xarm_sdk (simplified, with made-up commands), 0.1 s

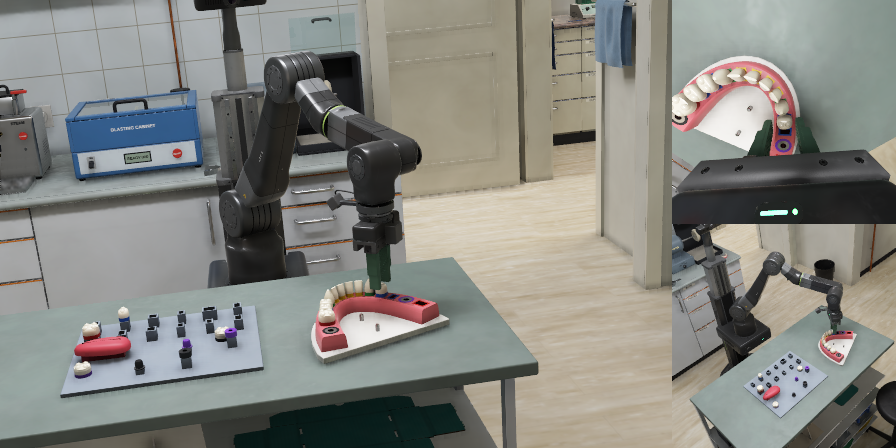R 621 239 955, 0 -1 -100, -83 55 0, 32. Base. Camera 2191 45 1567, -95 7 -30, 10 99 -8
arm.set_servo_cartesian([621.2, 238.8, 955.0, -180.0, -0.4, -123.6])
arm.set_gripper_position(249)
base.move(0.0, 0.0, 0.0)

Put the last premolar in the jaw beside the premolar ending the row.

arm.set_servo_cartesian([620.1, 229.8, 978.2, -180.0, -0.5, -122.8])
arm.set_gripper_position(303)
base.move(0.1, 0.0, 0.0)
